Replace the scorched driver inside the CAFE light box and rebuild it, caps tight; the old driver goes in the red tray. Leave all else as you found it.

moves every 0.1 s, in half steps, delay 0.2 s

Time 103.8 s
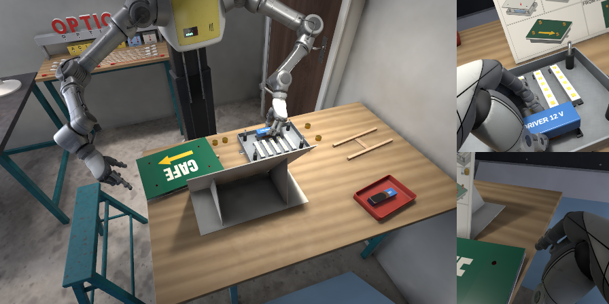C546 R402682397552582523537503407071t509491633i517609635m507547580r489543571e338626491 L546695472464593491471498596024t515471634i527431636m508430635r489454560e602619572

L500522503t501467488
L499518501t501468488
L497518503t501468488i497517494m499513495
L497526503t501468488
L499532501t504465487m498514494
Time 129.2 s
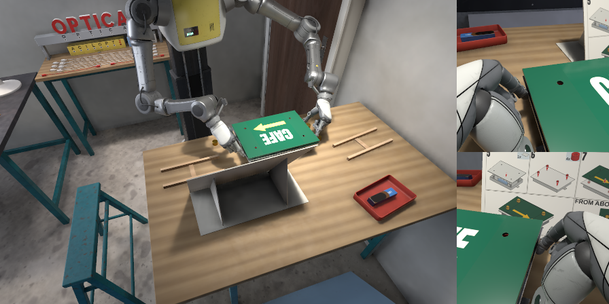C546 R511692442554582517526502403059t510499634i515602635m507547579r489543570e403671504 L590693466445582483468498595061t510500633i514392635m507453578r489456570e601624583

R504510504 L489510497
R507504504 L490504498
R507498504
hold
L487496498
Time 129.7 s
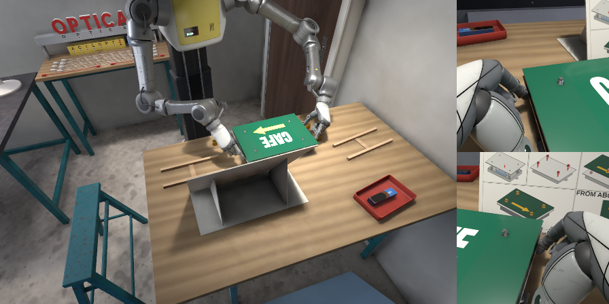C546 R511696442554582517526502403059t510499634i515602635m507547579r489543570e403672505 L590696466445582483468499595061t510500633i514392635m507453578r489456570e600626582

hold
R503496503
R500496503500502500500 L493496498
R496494501500504500500m500500499 L499496501501496501500
R492494500t500499500i502502500m500500499 L504496504t500501501i502500500
R486494497t499495500i501506500m500500501r500500501 L510496504500498500500t499506501i501498500m500500501r500500501
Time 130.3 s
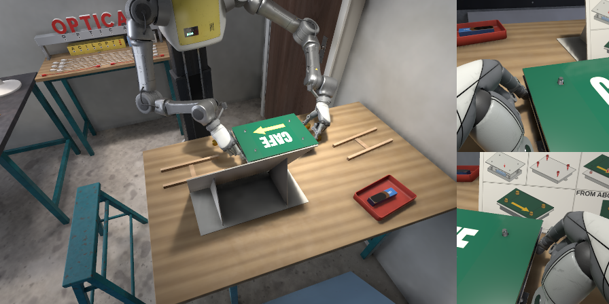C546 R511696442554582516526502403059t510499634i515602635m507547579r489543570e403672506 L590696466445582483468498595061t510500633i514392635m507453578r489456570e600626582

R479490495t499492499i501509499m500500502 L514488506t499509500i501496499m500500502r500500502
R476482495500502500500t499493499i500507499 L518478507t499507499i500497499
R472460494r500500501 L522458509
R469442491 L527442510
R469442491e478488469 L525440509
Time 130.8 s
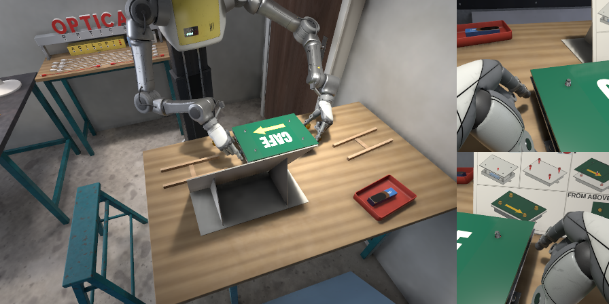C546 R507694441555582515524502403070t509493634i517610635m507547580r489543571e400672506 L594695467445582482466498594070t509508634i516390635m507453580r489457571e601624583

R476454495e482488473 L518454507
R486474497 L510472504
hold
hold
R497498500
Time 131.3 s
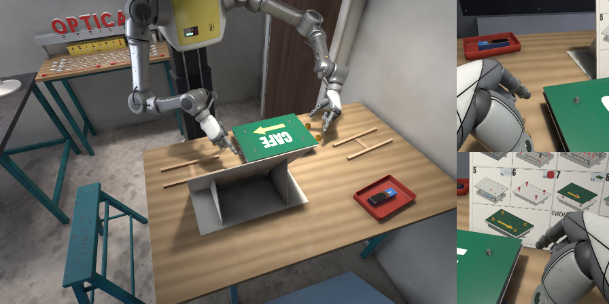C546 R501682440555582515523502403072t509491633i516612634m507547580r489543571e395669501 L600683469445582482466498594070t509509633i516392636m507453580r489456571e604617586

hold
hold
R497498500 L494496500
R496498499 L494496500
L494496500
hold
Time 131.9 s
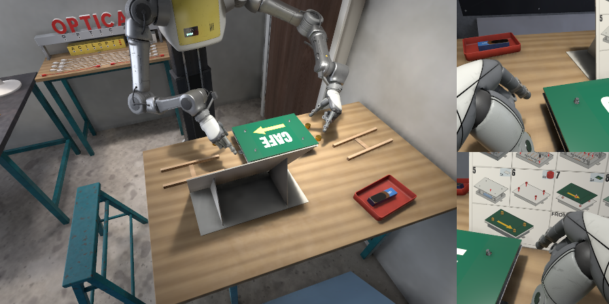C546 R501682439555582515524502403072t509491633i516612634m507547580r489543571e395669501 L600683469445582482466498594070t509509633i516392636m507453580r489456571e604617586

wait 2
R497500500 Li501497499m500500502
Lt500501500i504496499m499497519
Li507496499m498477543
Li507495499m500454548
Li506496499m501440534
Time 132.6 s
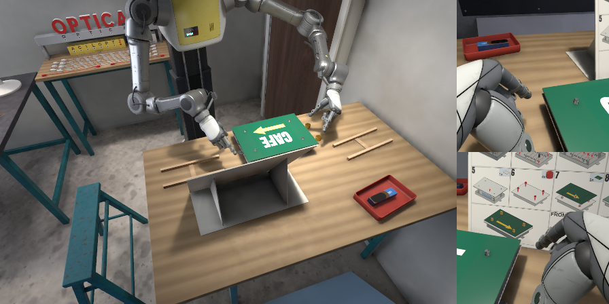C546 R501682439555582515524502403072t509491633i516612634m507547580r489543571e395669501 L599682469445582482466498594071t509510633i519392636m506453592r489456571e604617586

Li503496499m502459512
Lm501477502
hold
hold
Ri501500500m500500503
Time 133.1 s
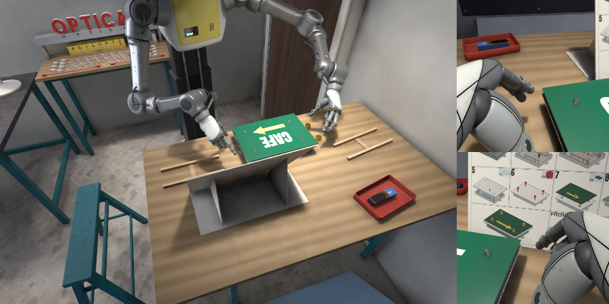C546 R501682439555582515524502403072t509491633i516612634m507547580r489543571e395669501 L599682469445582482466498594104t509510633i526387635m507390635r489456571e604617586

Ri504500500m499503519
Rt500499500i507501500m498520541
Ri507501500m500554549
Ri505501500m501556535
Rm502545513
Rm501521501
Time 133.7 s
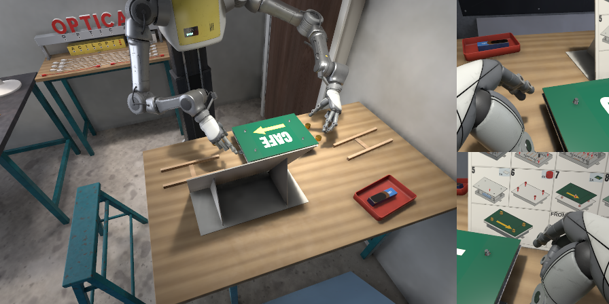C546 R501682439555582515524502403083t509490633i523612635m505566622r489543571e395669501 L599682469445582482466498594104t509510633i526387635m507388635r489456571e604617586

hold
hold
Le490524498
Le474556505
L496498501e462578504
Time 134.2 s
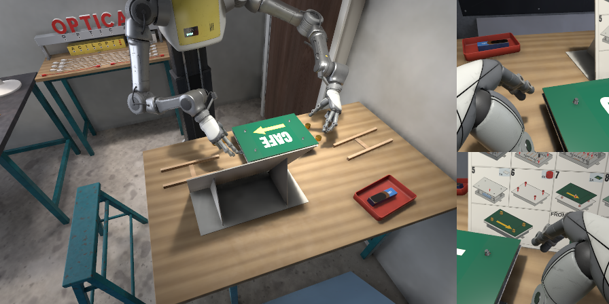C546 R501682439555582515524502403104t509490633i525612635m507613635r489543571e395669501 L599682469445582482466498594104t509510633i526387635m507388635r489456571e604617586

Le453582498
Le448582489
Le442580481
Le438576474
Le434570464
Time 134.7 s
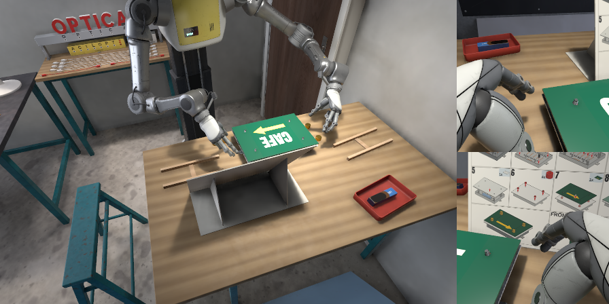C546 R501682439555582515524502403104t509490633i525612635m507613635r489543571e395669501 L599682469445582482466498594104t509510633i526388635m507388635r489456571e594635587

Le431564455
L497498500e429556447
Le429548441
Le427538434
Le439526437
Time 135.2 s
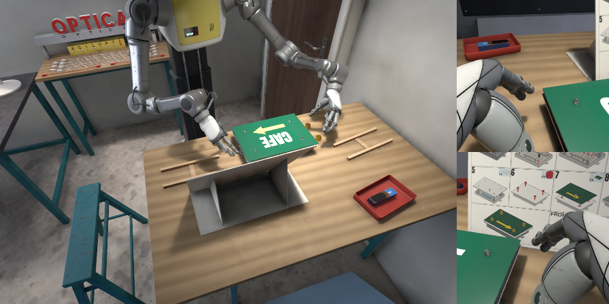C546 R501682439555582515524502403104t509490633i525612635m507613635r489543571e395669501 L600682469445581482466498594104t509510633i526388635m507388635r489456571e577654578

hold
hold
hold
hold
R497498503t500502501i500499501 Lt500498500
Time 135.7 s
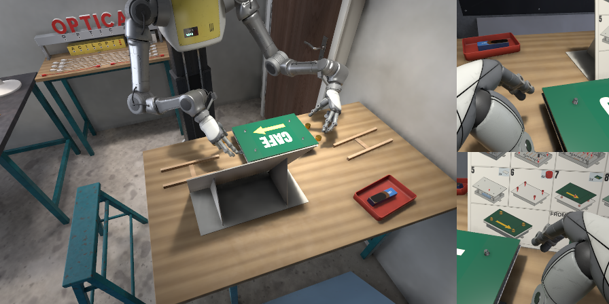C546 R501682439555582515524502403104t509490633i525612635m507613635r489543571e395669501 L599682469445581482466498594104t509510633i526388635m507388635r489456571e565660568

R490494510499498504500t501506501i500493501m500496500 L500492500502498493500t501495501i500504501m500504500
R484490518496498510500t501509501i500490501m500493500 L500488500503498489500t501492501i500507501m500507500
R477490528494498517500t502510500i500488500m500490500 L501488499506498483500t502490500i500510500m500510500
R473494535494496520500t501507500i500490500m500489500 L503492497509496480500t502490500i500510500m500511500
R468496539493494524500i500490500m500489500 L506494497509494478500t502491500i500510500m500511500
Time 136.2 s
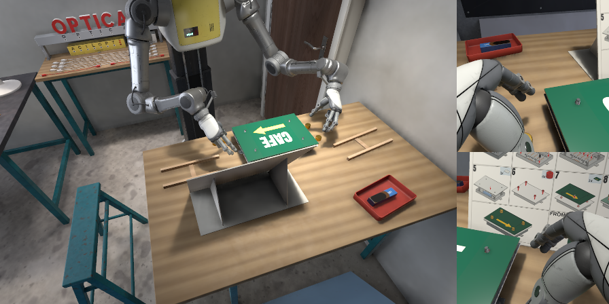C546 R499681441552584514524502403097t509494634i525606636m507609635r489543571e394669501 L600681469449584483465498594097t510505634i525392636m507391635r489456571e565660568

R464496540491494525500t501502499i500490500m500489500 L506494497509496475500t501491500i500510500m500511500
R464496543493494527500t501506500i500489500m500489500 L506496497510496473500t502490500i500510500m500511500
R464498546493494527500t501509500i500489500m500489500 L504496496510494473500t502489500i500509500m500511500
R464498546491494528500t502510500i500489500m500489500e492492491 L504498496510494473500t502490500i500510500m500511500
R464500546491494528500t502510500i500495500m500489500e492492491 L503500497510496473500t502491500i500510500m500510500
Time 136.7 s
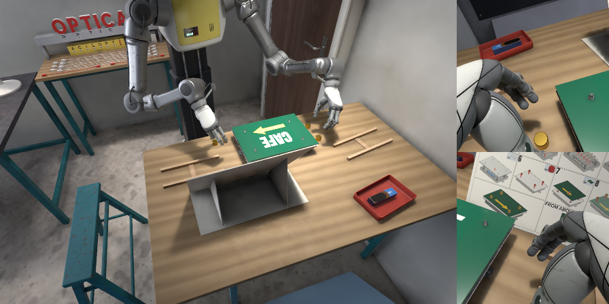C546 R490681451532594509528500404070t511504634i525589636m507592635r489543571e391669501 L603681468468594489461498592065t512490634i525408636m507409635r489456571e565660568

R468512539493494527500t502510500i500496500m500495500e496496496 L503512497509496475500t500498500i500505500m500505500
R475528532493496524500t502510500m500496500e497500500 L501526499509496478500t500498500i500505500m500503500
R483542522495496521500t500499500i500497500m500499500r500500499 L501538499509496480500t500497500
R488546517497496517500t500498500m500498500 L500544500506496483500t500499500r500500499
R493544510497498511500t500501500i501500500r500500501 L499544501503498489500t500499500i500502500m500502500
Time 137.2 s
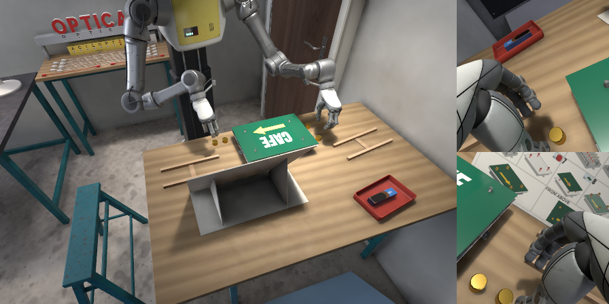C546 R481684461509600502532499405043t513519634i525578636m507579635r489543571e388668501 L605684467491600497457499590043t514480634i525420636m507421635r489456571e563660567

R497536503t500502500i501500500r500500501 L497536500t500499500i500500499m500501500r499500500
R500520503t500503500r500500499 L499520501r500500501
Rt500502500r500500499 L499506501i500499500
R499500501 Lt500499500
Rt500502500i499500500
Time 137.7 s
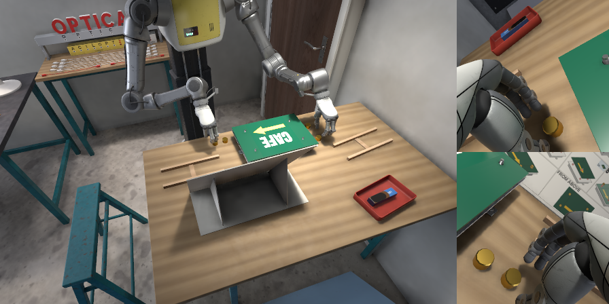C546 R479694463500600500534500406041t514520634i526577636m507577635r489543571e387669503 L605694467499600500455500589038t514477634i525423635m507423635r489457571e560663568

Rt500503500r500500501
hold
L500498503
hold
R500498503
hold
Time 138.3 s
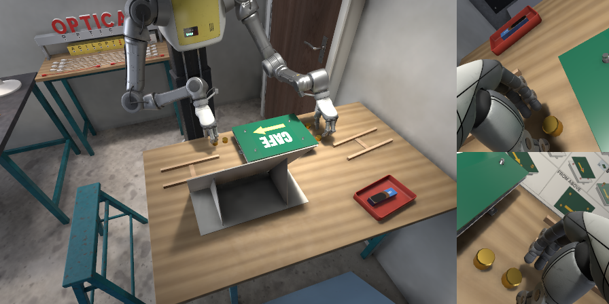C546 R479694463500600500534500406037t514524634i525577636m507577635r489543571e387669503 L606694467499600500455500589038t514476634i525422636m507423635r489456572e560663568

hold
hold
R507510499t500502500i500498500m500499500 L494508494t500499500i500501500m500501500
R514522500t501508499i500496499m500497499r500500499 L489518489501500499500t500494499i500504499m500503499r500500499
R513526502t500502500i500498500m500499500r500501500 L489524489t500499500i500502500m500501500
R506524500i501500500r501500500 L492524494t500496499i500503499m500502499
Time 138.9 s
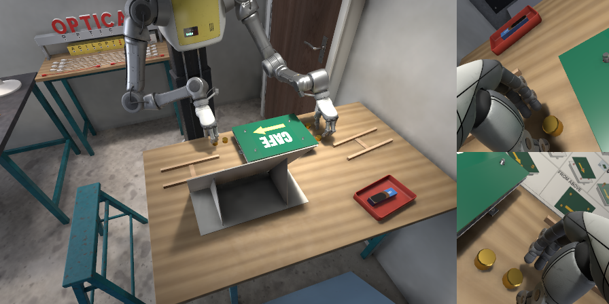C546 R480695463500600500534500406037t514524634i525577636m507577635r489543571e388669503 L605695467499600500455500589038t514476634i525422636m507423635r489456572e560663568

R501520501r500500501 L496520499t500501500i500499500m500499500
R500518503t500498500i500501500 L499516501r500500501
R499510501 L499510501m500499501
R499504501
hold
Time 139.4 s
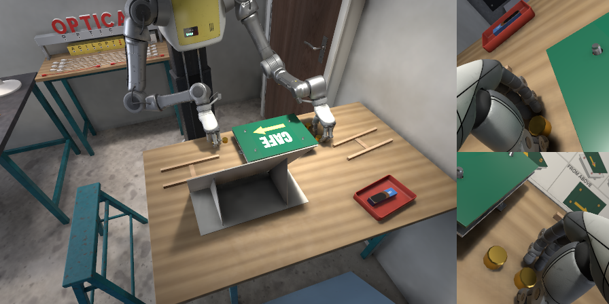C546 R482701463500600500534500406033t515526634i526575636m507576635r489543572e389670505 L604701465500600500455500589033t515473634i525425635m507424635r489456571e558663566

Rt500502500i500498500m500499500 Li500501500m500502500
Rt501505500i500494500m500495500 Lt501496501i500504501m500505500
Rt501509500m500492500 Lt501493501i500507501m500505500
Rt501504500i500495500m500495500 Lt501491500i500507500m500505500
Rt501504500i500495500m500495500 Lt501495500i500506500m500505500
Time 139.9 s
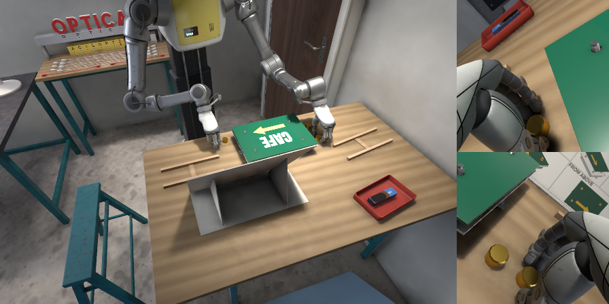C546 R482702463500600500534500406031t515527634i525574636m507574635r489544572e388670505 L604702465500600500455500589032t515473634i525425635m507426635r489456572e558663566

Rt500502499i500498499m500499499r500500499 Lt500501500i500502500m500505500
Rt501509497i499496498m500496498r500500497 Lt500494498i499505498m500503498r500500499
Rt501515495i499494497m500494497 Lt501486496i499507498m500504498r500500497
R499494501500498500500t501516495i499492498r500500497 L500496503t502485496m500503498
R499476501500492500500t501514496m500494498r500500497e495490477 L499488501t501486496r500500497
